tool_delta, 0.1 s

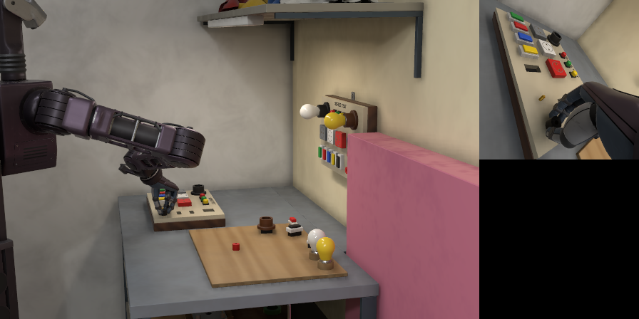R -229 508 1941, 0 100 2, 67 -2 74, 11, tips 12 25 104, 20 48 105, 6 50 105, -9 36 47, -18 35 43. Base. Camera 564, 0 18 98, 100 2 0

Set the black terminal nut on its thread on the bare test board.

R500500500500500500489t502505499i499497499m500497499r500500501l500500500 B500500500
